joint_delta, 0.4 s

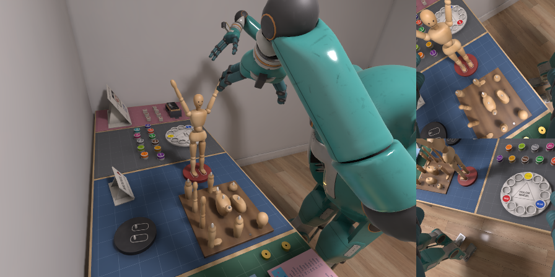R joints 41 91 5 67 123 -99 60, 443 -501 418, 43 61 -67, 61 -74 -28, 126, tips 0 -75 146, 12 74 147, -12 74 147. L joints 76 53 -15 92 -65 98 -134, 444 119 429, -4 -74 -67, -96 22 -19, 126, tips 0 75 145, 12 -74 147, -12 -74 147. Torso joints 481. Base. Camera 580 623 584, -6 -87 -49, -100 5 4

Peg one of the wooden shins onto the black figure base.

R499500500501500500500500 L487508503515493488511491t500490500i500510500m500510500 B500500500
